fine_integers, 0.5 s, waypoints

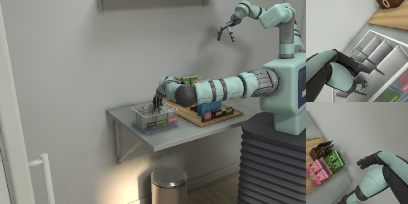R 479 -264 416, 0 0 -100, 100 -7 0, 81, tips 13 -10 103, 18 89 104, 3 90 105. L 576 257 109, 10 -2 -100, -92 37 -10, 8, tips 12 -28 105, 20 -49 105, 5 -49 105. Base. Camera -437 1459 701, 62 -71 -33, -76 -65 -2
47947,-26365,41571,-22968,-21418,76,8060,1259,-1033,10330,1784,8897,10428,338,8962,10529,57557,25670,10895,-17177,25418,-1060,791,1200,-2850,10455,2010,-4919,10546,502,-4882,10548,0,0,0

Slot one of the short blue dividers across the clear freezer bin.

47929,-26333,41586,-22962,-21413,61,8060,1258,-1031,10331,1784,8896,10429,337,8960,10529,57557,25670,11095,-17217,25450,-1196,1431,1208,-2558,10450,2016,-5288,10550,502,-5239,10556,0,0,0
